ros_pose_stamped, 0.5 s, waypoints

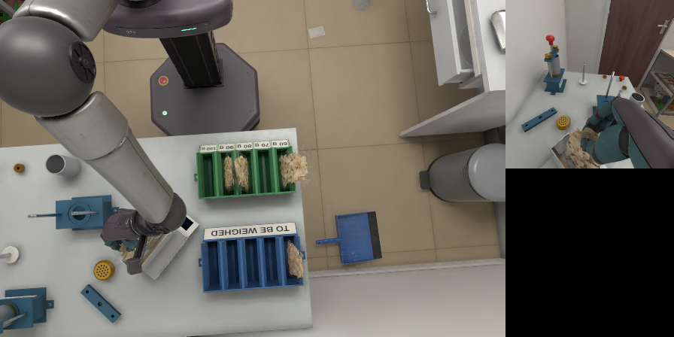R 604 -113 216, 47 -15 -87, -29 -96 0, 4, tips 15 39 124, 20 59 125, 4 59 125, -13 55 122, -28 56 109. Base. Camera 522 196 1037, -10 1 -99, 6 100 0
pose: {position: {x: 0.6042, y: -0.1130, z: 0.2159}, orientation: {x: 0.956, y: -0.142, z: 0.253, w: 0.039}}
gripper: {position: 0.0044}
thumb: {thumb_x: 0.0152, thumb_y: 0.0393, thumb_z: 0.1238}
index: {index_x: 0.0204, index_y: 0.0588, index_z: 0.1249}
middle: {middle_x: 0.0040, middle_y: 0.0586, middle_z: 0.1249}
ring: {ring_x: -0.0128, ring_y: 0.0550, ring_z: 0.1220}
little: {little_x: -0.0280, little_y: 0.0556, little_z: 0.1093}
base: {forward: 0.0000, left: 0.0000, turn_left: 0.000}

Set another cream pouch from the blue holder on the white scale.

pose: {position: {x: 0.6006, y: -0.1179, z: 0.1970}, orientation: {x: 0.956, y: -0.146, z: 0.252, w: 0.040}}
gripper: {position: 0.0641}
thumb: {thumb_x: 0.0152, thumb_y: 0.0052, thumb_z: 0.1245}
index: {index_x: 0.0209, index_y: 0.0878, index_z: 0.1256}
middle: {middle_x: 0.0039, middle_y: 0.0852, middle_z: 0.1262}
ring: {ring_x: -0.0128, ring_y: 0.0847, ring_z: 0.1222}
little: {little_x: -0.0280, little_y: 0.0863, little_z: 0.1100}
base: {forward: 0.0000, left: 0.0002, turn_left: 0.000}
